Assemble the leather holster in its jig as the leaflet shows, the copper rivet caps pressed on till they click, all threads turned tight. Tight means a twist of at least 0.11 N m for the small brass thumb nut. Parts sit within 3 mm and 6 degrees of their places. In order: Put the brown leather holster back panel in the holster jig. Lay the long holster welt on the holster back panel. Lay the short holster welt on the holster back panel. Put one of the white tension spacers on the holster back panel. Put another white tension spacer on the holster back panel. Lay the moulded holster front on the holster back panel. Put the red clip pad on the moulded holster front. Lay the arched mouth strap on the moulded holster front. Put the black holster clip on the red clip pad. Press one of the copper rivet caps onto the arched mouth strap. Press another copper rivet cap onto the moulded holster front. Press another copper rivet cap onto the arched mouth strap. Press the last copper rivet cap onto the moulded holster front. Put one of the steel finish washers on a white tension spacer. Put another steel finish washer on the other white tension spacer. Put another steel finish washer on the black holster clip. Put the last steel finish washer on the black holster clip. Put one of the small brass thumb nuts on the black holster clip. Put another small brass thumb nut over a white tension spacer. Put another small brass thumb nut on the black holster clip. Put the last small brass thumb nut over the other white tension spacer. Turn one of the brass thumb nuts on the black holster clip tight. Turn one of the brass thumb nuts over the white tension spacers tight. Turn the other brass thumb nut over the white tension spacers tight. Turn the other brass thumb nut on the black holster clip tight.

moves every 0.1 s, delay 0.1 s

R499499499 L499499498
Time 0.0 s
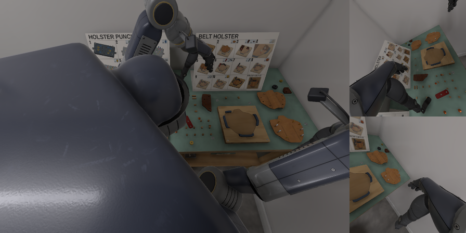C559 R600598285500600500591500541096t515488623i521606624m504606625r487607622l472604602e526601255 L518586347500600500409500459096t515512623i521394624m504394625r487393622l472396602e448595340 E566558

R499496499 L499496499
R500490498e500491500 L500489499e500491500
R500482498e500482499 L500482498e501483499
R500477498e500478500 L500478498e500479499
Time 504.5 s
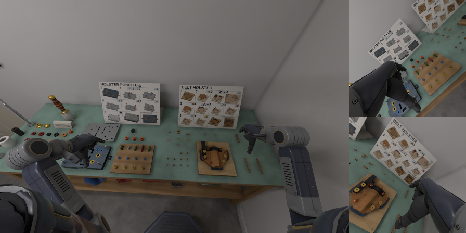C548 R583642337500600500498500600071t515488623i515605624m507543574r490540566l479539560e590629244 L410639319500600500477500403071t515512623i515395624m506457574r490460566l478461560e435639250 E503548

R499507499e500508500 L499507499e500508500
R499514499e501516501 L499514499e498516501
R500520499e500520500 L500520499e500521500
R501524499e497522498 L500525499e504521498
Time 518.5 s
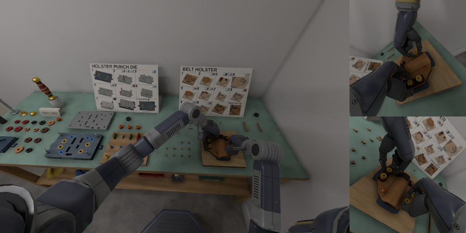C548 R568653330500600499490501599005t517533624i516563625m507543570r490540563l479540556e562639238 L543652344499600500402499480010t515471625i515435626m506457574r490460566l479461560e456619299 E503548

R501499499501485500500t501517495i503484495m500500497r500500497 L500500499500485500500t500499500i500502500m500499500r499500500l501500500
R499499500500527500500t500515495i502486495m500500497r500500497l501500497 L499500499500526500500t500501500m500500501r500500501l500500501
R498499500500549500500i502485495m500500497r500500497l500500498 L498500499500547500500t502495499i501503499m500500501r500500501l500500501
R499499500500554500500t499514495i502486495 L499500500500552500500t502491498i502509497m500500498r500500498l500500498
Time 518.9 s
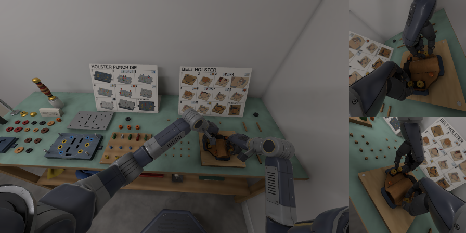C548 R568653330500600500470500595001t517536623i516560624m507543570r490540562l479540556e568638239 L542652345500600500408499461006t515469624i515439626m506456574r490460566l479461559e455621296 E503548

R501499499500551500500t500507498i501494498m500500499r500500499 L500499499500549500500t501497499i501505498m500500498r500500498l500500499
R501499498500544500500t501500500i500501500m500500502r500500502l500500501 L500499498499543500500t499504501i500500501m500500501r500500501
R501499498500539499500t501498500i500502500 L499499497499538500500t499506501i500499500m500500501r500500501l500500501
R501499498500515499500t501498500e524499506 L499499497500515499500t499506501i500498500
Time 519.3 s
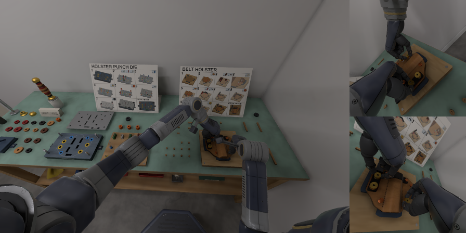C548 R568653329499600500543501590002t516536624i516562625m507543569r490540561l479540555e554640237 L543652345499600500405499532004t516466624i515437626m506456573r490460565l478461558e463609305 E503548

R500499498500482500500 L499499498500483500500
R498499498500462500500 L497499499500463500500i499498500
R498499499500453500500 L498498498500455499500i499498500
R499499499501448500500t498498501i499503501m499500504r500500504l500499504 L500499498500451500500t500496500i500504500m500500501r500500501
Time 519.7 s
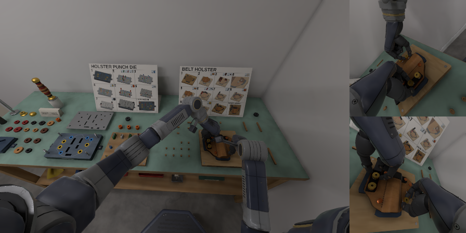C548 R568653329500600499531501595005t518533624i516563625m507544570r490540562l479540556e554640237 L543652345499600500402499519010t515471625i515435626m507456574r490460565l478461559e460612304 E503548

R501500499501446500500t498504499i499497499m499500503r500500503l500499503e562489503 L501499499500449500500t501493499i501507499m499500500r500499500l501500500
R501499499501448501500t499512497i500490497m500500499r500501499l500500499 L501499499500451500500t500498500i500503500r500500501
R501498499501480501500t501518494i502483495m500500497r500500497l501501497 L501499499500481500500t500499500
R500498500501522501500i502486496m500500497r500500497 L500500499500521500500i500501500
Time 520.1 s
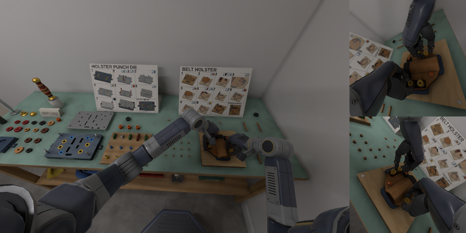C548 R568653329501600499454501589003t517535624i516562624m506543572r490541565l478539558e576635239 L543652345500600500415500447005t515468624i515438626m506456574r490459566l479461559e455622294 E503548

R498499500500546500500m500500497r500500497l501501498 L497500500500544500500
R499499500500553500500t499515495i502485495m500500497l500500498 L497500500500551500500m500500501
R501499500500551500500t500508497i501492497m500500499r500500499l500500499 L499500500500550500500t500503500i499496499
R501499499500545499500t501501500i500499500m500500502r500500501l500500501 L501499499499544500500t500504500i500497499
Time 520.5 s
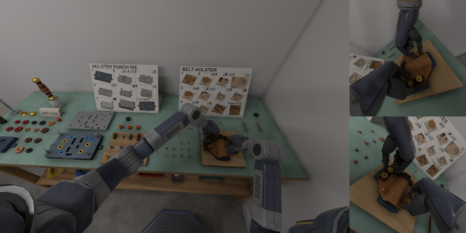C548 R568653330499600500507500600001t516536623i516560624m506544568r490541561l479540555e557639238 L543652345499600500400499496006t515468625i515437626m506456574r490460566l479461559e457616301 E503548

R501499498500541499500t502499500i500502500r500500502 L501499498499540500500
R501499498500522499500t501498500i500502500e529498507 L500498497500521499500i500499499
R501499498500489500500 L500498498500489499500
R500499498500466500500 L498499499500467500500i499500500
